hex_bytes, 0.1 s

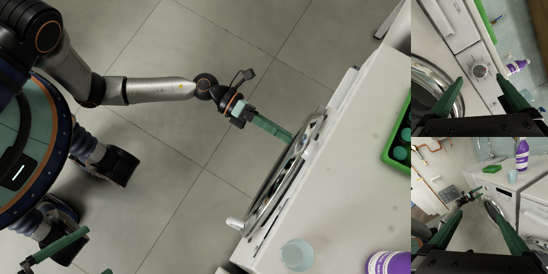R -196 773 -8, 75 36 56, 42 39 -82, 80. L 195 950 257, 84 1 -54, -20 -92 -34, 80. Camera 1726, 0 97 26, 100 0 0

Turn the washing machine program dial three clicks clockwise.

8008008008008008000008087FE81F7ED7FB7F9000
